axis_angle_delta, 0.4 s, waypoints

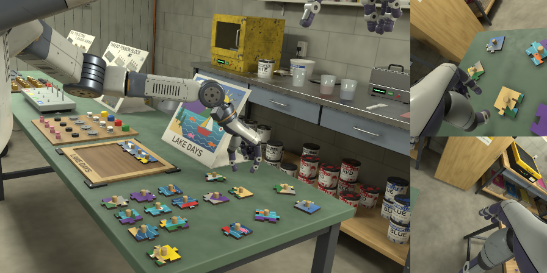R 608 -13 469, 0 0 -100, 100 0 0, 96, tips 15 -12 123, 21 106 124, 4 106 125, -13 107 122, -28 104 102. L 642 388 64, 0 -1 -100, -96 30 0, 18, tips 15 -24 124, 15 -70 126, 7 -44 74, -10 -40 66, -22 -39 59. Camera 247 -568 478, 27 91 -31, 96 -26 7

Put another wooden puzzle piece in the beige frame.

right position: 0.0 0.0 0.0; rotation: 0.99 -0.09 -0.09 0.1
left position: 12.0 -11.5 -1.0; rotation: -0.02 0.02 1.00 6.4; gripper: 1.8; thumb: 0.0 0.0 0.0; index: 0.0 0.0 0.0; middle: 0.0 0.0 0.0; ring: 0.0 0.0 0.0; little: 0.0 0.0 0.0
